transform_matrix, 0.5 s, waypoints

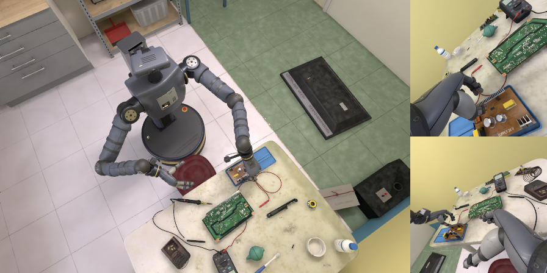R 532 -194 913, 24 88 -42, 95 -29 -8, 96, tips 15 -12 123, 21 105 124, 4 106 125, -12 107 122, -28 104 103. L 729 54 834, 0 0 -100, -98 17 0, 28, tips 15 -25 124, 23 -68 126, 6 -69 126, -10 -41 64, -22 -40 58. Base. Camera 847 -287 2137, -31 22 -93, 65 76 -4
right matrix: 0.193 0.952 0.236 0.532 0.382 -0.295 0.876 -0.194 0.904 -0.079 -0.420 0.913; gripper: 0.096; thumb: 0.015 -0.012 0.123; index: 0.021 0.105 0.124; middle: 0.004 0.106 0.125; ring: -0.012 0.107 0.122; little: -0.028 0.104 0.103
left matrix: -0.174 -0.985 0.001 0.729 -0.985 0.174 -0.004 0.054 0.003 -0.001 -1.000 0.834; gripper: 0.028; thumb: 0.015 -0.025 0.124; index: 0.023 -0.068 0.126; middle: 0.006 -0.069 0.126; ring: -0.010 -0.041 0.064; little: -0.022 -0.040 0.058
base: 0.000 0.000 0.000

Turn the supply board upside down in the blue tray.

right matrix: 0.193 0.952 0.236 0.532 0.382 -0.295 0.876 -0.194 0.904 -0.079 -0.420 0.914; ring: -0.012 0.106 0.122; little: -0.028 0.104 0.102
left matrix: -0.174 -0.985 0.001 0.729 -0.985 0.174 -0.003 0.055 0.003 -0.001 -1.000 0.806; gripper: 0.018; thumb: 0.015 -0.030 0.124; index: 0.023 -0.062 0.126; middle: 0.006 -0.064 0.125; ring: -0.010 -0.040 0.066; little: -0.021 -0.039 0.060
